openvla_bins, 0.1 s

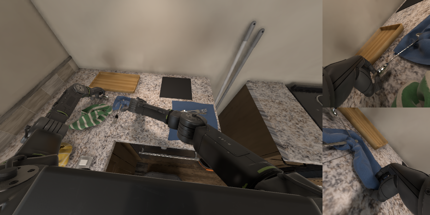R -144 14 742, 0 57 82, -3 -82 57, 26, tips 13 23 103, 18 61 104, 3 62 105, -10 60 102, -23 62 92. L -428 -76 791, 2 52 86, -31 82 -49, 0, tips 15 -32 90, 16 -45 91, 6 -38 53, -8 -36 47, -18 -35 43. Base. Head 6 54. Camera 1540, 0 -58 -81

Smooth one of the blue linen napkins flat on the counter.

128 128 128 128 128 128 44 128 131 128 128 127 128 128 127 128 128 128 128 128 128 128 128 128 128 128 128 128 0 128 128 128 128 128 128 128 128 128 128 128 128 128 128 128 128 128 128 128 128
